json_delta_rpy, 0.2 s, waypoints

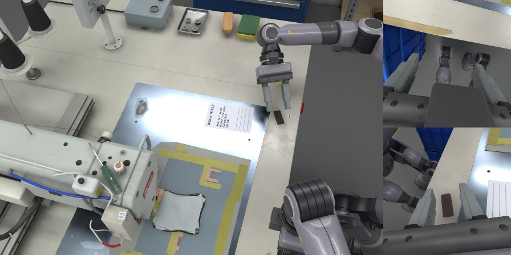R 469 -222 52, -33 76 -56, 92 40 0, 42. L 398 195 173, 0 0 -100, 0 -100 0, 94. Camera 479 442 936, 20 -51 -84, -96 -28 -7

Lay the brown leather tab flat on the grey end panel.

{"right": {"position": {"x": -3.4, "y": -3.1, "z": -8.5}, "rotation": {"roll": -0.3, "pitch": 0.5, "yaw": -0.1}}, "left": {"position": {"x": 0.0, "y": -0.2, "z": 0.0}}}
